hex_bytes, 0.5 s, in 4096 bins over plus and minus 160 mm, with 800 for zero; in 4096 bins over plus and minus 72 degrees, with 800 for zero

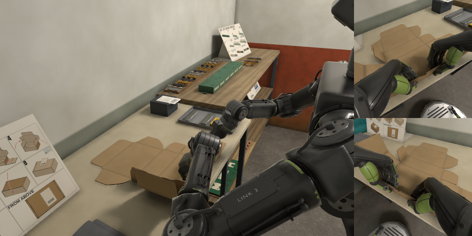R 105 594 811, -1 84 -54, -94 18 29, 0, tips 19 40 123, 19 55 124, 4 54 123, -12 53 120, -27 54 108. L 69 584 741, 37 90 22, 80 -19 -58, 0, tips 16 -42 124, 25 -54 125, 4 -55 125, -12 -53 122, -27 -53 109. Base. Camera 638, -1 44 90, 100 2 0

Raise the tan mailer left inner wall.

8F26F357880D7DA79C5C17DC67080D81999680E7FA97C8197FF98080F7EE98A8157EF7FB828800800800FFF8008008008008008007F97F380E800800800800800800800800800
